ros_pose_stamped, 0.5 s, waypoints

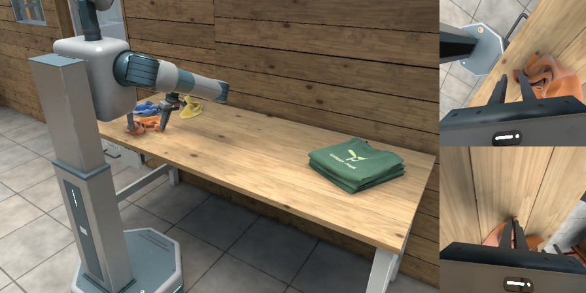R 469 127 829, -23 30 -93, -97 -2 23, 6. L 328 214 868, -3 -4 -100, 70 71 -5, 32. Base. Camera -758 -1207 1648, 70 53 -47, 59 -81 -3
right_pose: {position: {x: 0.4694, y: 0.1272, z: 0.8294}, orientation: {x: -0.688, y: 0.700, z: 0.189, w: 0.024}}
right_gripper: {position: 0.0063}
left_pose: {position: {x: 0.3282, y: 0.2137, z: 0.8682}, orientation: {x: -0.382, y: -0.924, z: 0.023, w: 0.007}}
left_gripper: {position: 0.0318}
base: {forward: 0.0000, left: 0.0000, turn_left: 0.000}

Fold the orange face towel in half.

right_pose: {position: {x: 0.4695, y: 0.1270, z: 0.8293}, orientation: {x: -0.688, y: 0.701, z: 0.189, w: 0.024}}
right_gripper: {position: 0.0075}
left_pose: {position: {x: 0.3284, y: 0.2136, z: 0.8409}, orientation: {x: -0.382, y: -0.924, z: 0.011, w: 0.004}}
